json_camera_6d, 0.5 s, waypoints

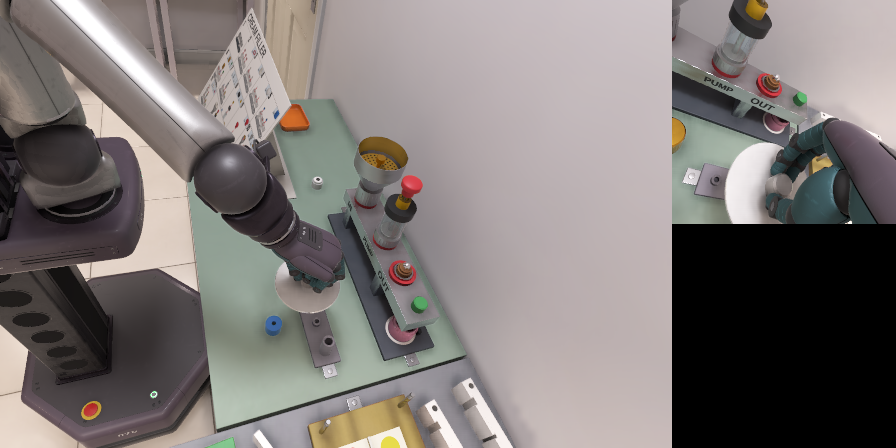R -44 81 595, -19 63 75, 98 11 16, 16, tips 15 32 124, 24 63 125, 6 64 125, -10 42 56, -22 42 51. Base. Camera 1476, 19 -63 -75
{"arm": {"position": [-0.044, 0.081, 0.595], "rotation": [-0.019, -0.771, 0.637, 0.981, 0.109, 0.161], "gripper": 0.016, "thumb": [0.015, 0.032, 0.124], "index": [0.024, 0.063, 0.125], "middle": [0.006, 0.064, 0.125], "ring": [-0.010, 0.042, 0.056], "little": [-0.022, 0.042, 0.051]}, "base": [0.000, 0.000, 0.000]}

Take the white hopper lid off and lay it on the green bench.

{"arm": {"position": [-0.113, 0.209, 0.601], "rotation": [0.022, -0.762, 0.648, 0.981, 0.142, 0.133], "gripper": 0.001, "thumb": [0.016, 0.051, 0.117], "index": [0.022, 0.055, 0.122], "middle": [0.005, 0.055, 0.121], "ring": [-0.011, 0.043, 0.056], "little": [-0.022, 0.042, 0.051]}, "base": [0.000, 0.000, 0.000]}
